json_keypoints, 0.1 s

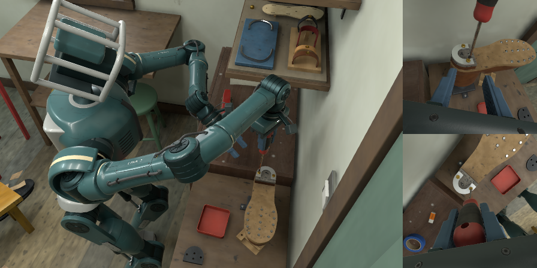R 550 -56 374, 3 -3 -100, -72 -70 0, 32. L 479 -11 281, 67 -47 -57, -56 -83 1, 41. Base. Camera 367 -731 1186, -1 65 -76, 100 2 0
{"right": {"points": [546.8, -52.5, 494.1, 569.1, -37.8, 374.2, 531.4, -74.3, 374.2]}, "left": {"points": [398.0, 44.9, 350.0, 461.7, -36.2, 281.4, 496.2, 14.3, 281.0]}, "base": [0.0, 0.0, 0.000]}

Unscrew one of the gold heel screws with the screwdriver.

{"right": {"points": [548.2, -51.9, 494.1, 560.1, -54.6, 374.3, 540.7, -59.3, 374.1]}, "left": {"points": [398.0, 44.9, 350.1, 461.6, -36.2, 281.5, 496.2, 14.4, 281.1]}}
